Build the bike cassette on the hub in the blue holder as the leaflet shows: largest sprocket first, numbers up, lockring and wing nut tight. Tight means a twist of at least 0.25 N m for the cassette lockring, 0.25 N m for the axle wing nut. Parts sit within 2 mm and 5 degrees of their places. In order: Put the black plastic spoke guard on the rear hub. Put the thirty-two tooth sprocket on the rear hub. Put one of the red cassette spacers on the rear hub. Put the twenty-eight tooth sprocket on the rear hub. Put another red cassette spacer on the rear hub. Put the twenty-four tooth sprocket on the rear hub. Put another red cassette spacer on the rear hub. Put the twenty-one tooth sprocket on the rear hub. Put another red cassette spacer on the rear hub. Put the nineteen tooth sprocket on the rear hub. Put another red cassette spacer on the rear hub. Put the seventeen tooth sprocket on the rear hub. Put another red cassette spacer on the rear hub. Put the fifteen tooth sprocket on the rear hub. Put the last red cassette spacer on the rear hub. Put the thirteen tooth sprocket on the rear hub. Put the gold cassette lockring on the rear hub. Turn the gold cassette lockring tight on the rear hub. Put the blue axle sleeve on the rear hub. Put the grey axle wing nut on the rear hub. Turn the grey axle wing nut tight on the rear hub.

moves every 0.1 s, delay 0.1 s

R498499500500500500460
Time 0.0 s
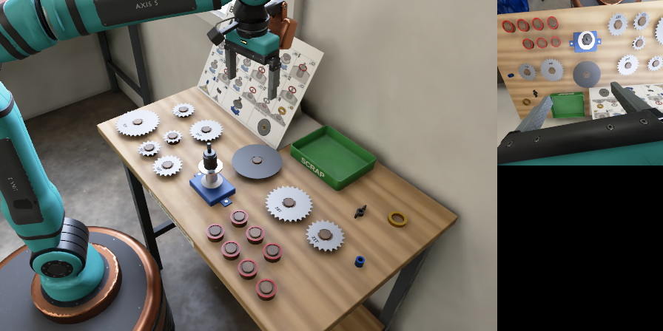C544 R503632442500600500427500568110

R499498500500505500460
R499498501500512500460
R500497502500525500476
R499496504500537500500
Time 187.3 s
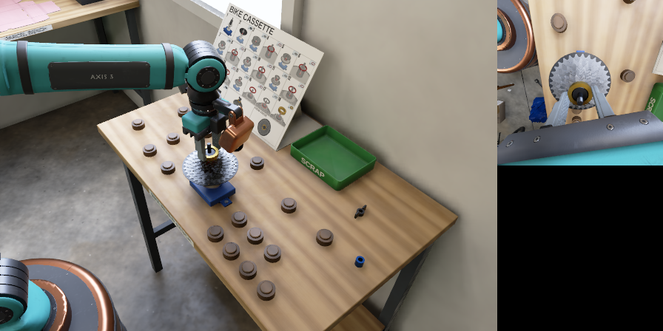C544 R478672432500600500562500579042

R499498500500552500500
R499498500500550500500
R499498500500536500500
hold
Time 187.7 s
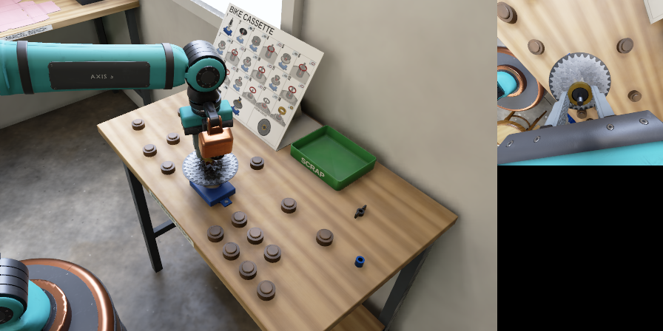C544 R478672432500600500597500522042

hold
hold
hold
R499498500500502500513
hold
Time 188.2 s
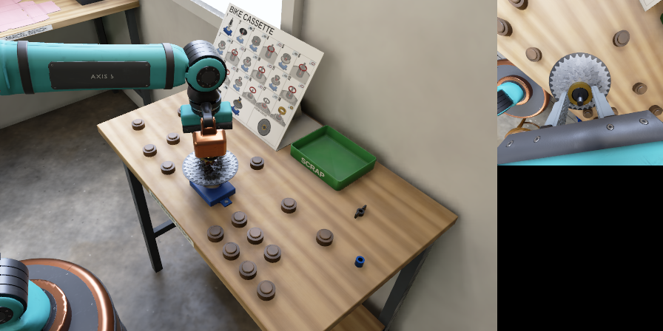C544 R478672432500600500599500514042

hold
hold
R499496500
R501490498
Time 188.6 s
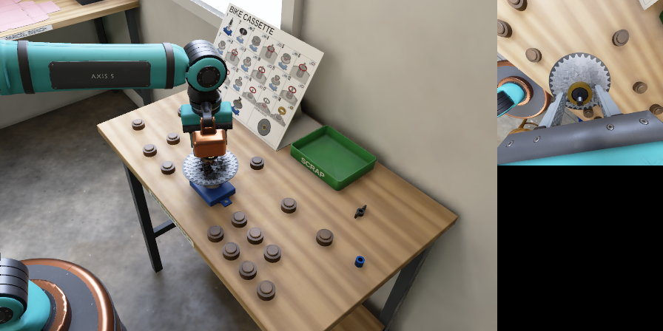C544 R478672432500600500599500513055

R508485493
R520483485
R534487476500500500483
R546492469
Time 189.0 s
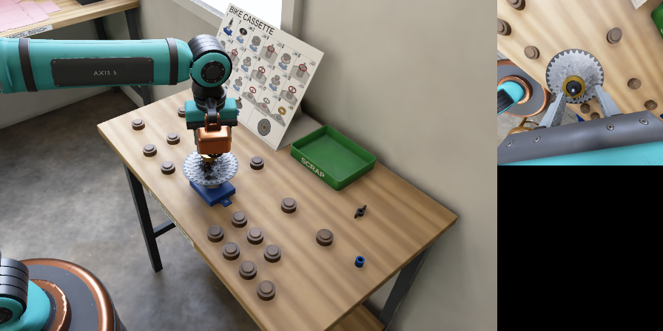C544 R482667429500600500599500512055

R551500465
R553506463
R552512464
R552517464
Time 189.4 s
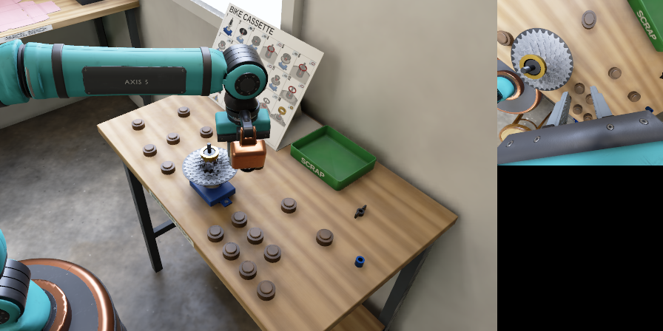C544 R500668417499600500599501512038

R551520465
R551522465
R550522465
R550522465
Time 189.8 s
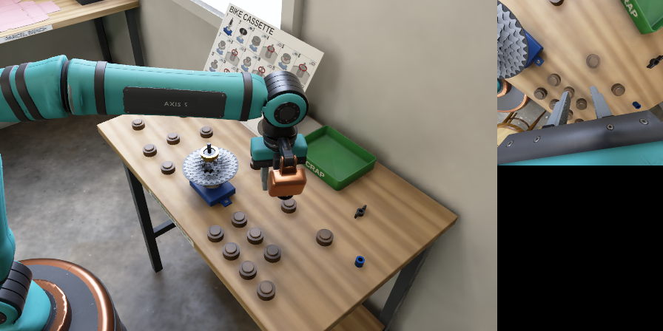C544 R519675405499600500599501513038

R550522465
R551522465
R551522465
R551522465
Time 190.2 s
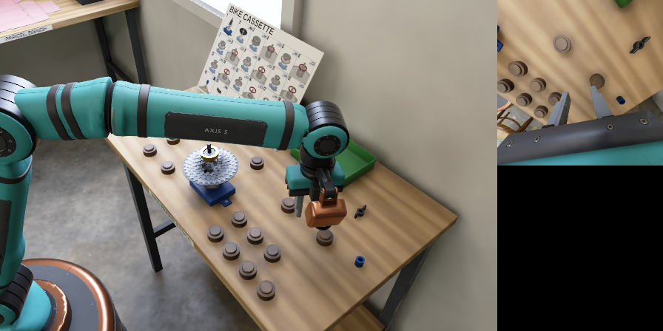C544 R537683392499600500599501512038

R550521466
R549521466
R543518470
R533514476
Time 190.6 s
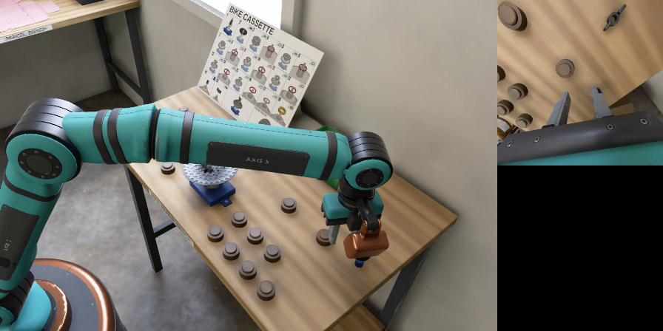C544 R555691380499600500599501513038

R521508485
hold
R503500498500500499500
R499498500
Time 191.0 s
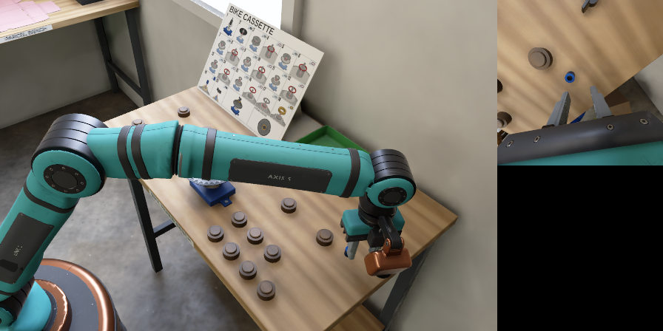C544 R562695375500600500599500512038

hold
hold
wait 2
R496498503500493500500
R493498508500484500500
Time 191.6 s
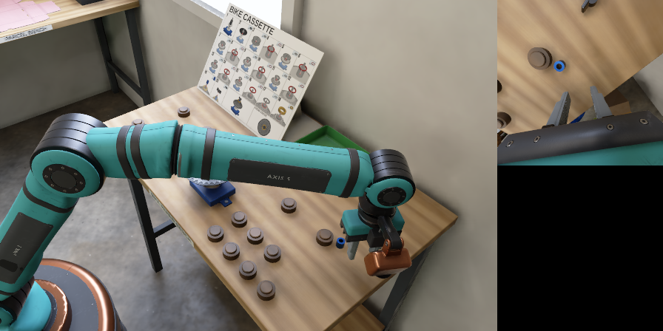C544 R562695375500600500599500513038

R489498515500470500500
R485498521500460500500
R482499524500452500500
R482499524500452500500
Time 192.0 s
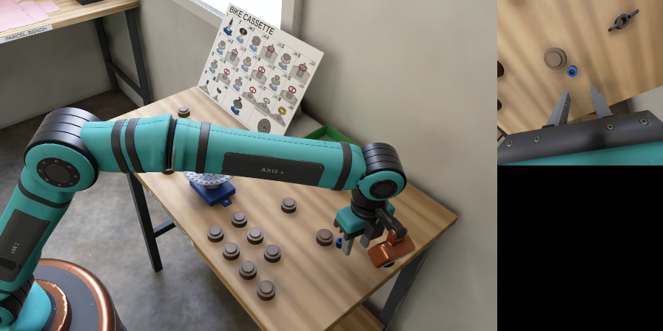C544 R559695380500600500588500548038

R485498520500460500500
R489499515500471500500
R493499508500483500500
hold
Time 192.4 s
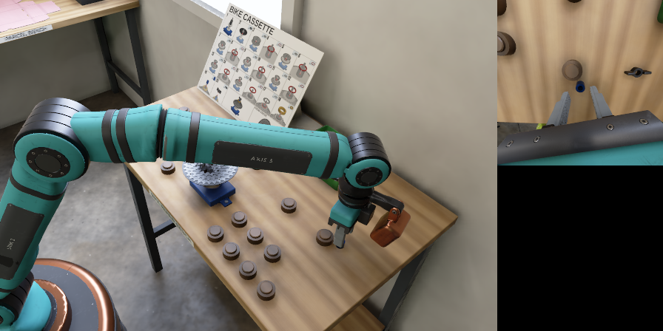C544 R554695387500600500557501582038

hold
hold
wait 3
R499501500
R499505500
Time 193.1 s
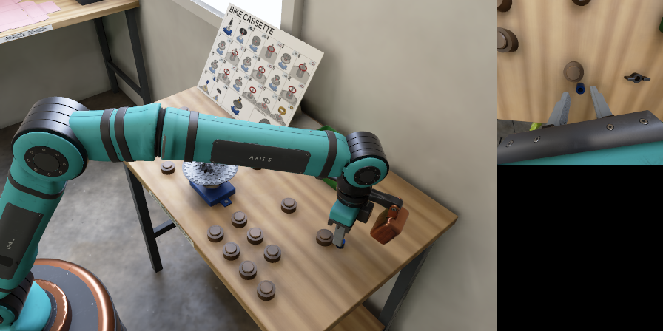C544 R554695388500600500554500584038

R499512500
R499516500
R499515500
R500511500
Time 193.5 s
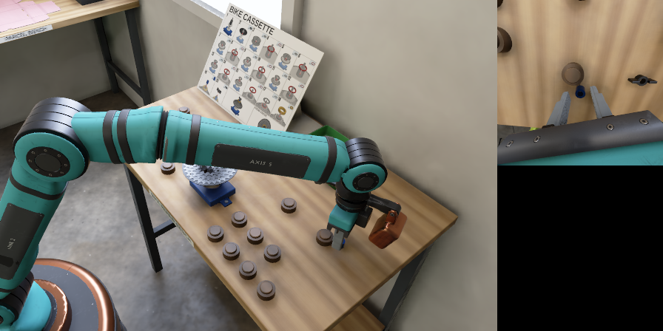C544 R554700388500600500554500584038

hold
hold
hold
R499498500500500499462
hold
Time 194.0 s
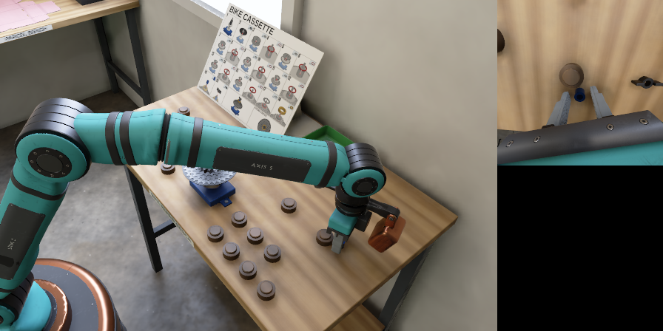C544 R554702388500600500554500584038

hold
hold
hold
hold
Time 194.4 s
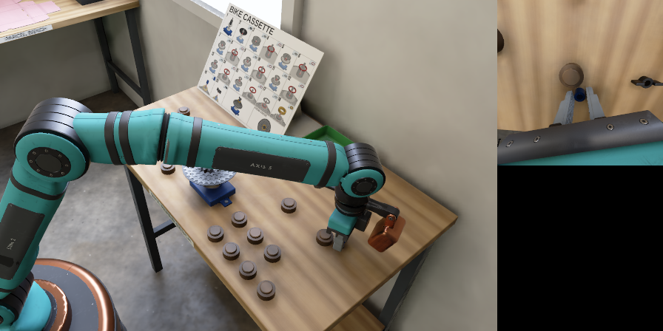C544 R554702388500600500554500584018

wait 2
R498496500
R497491500
R492483504
R483475509
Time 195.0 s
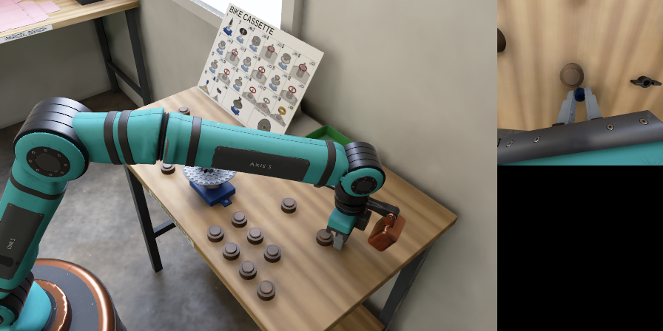C544 R554701388501600500554500584018

R470470517
R458469523
R451470528
R447471530
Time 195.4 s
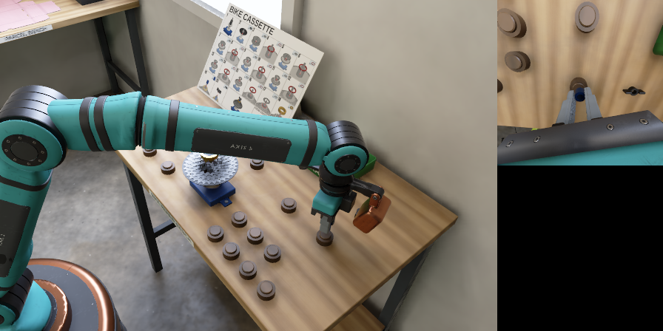C544 R543691394501600500554500584018

R447472530
R446472531
R447472530
R446472531
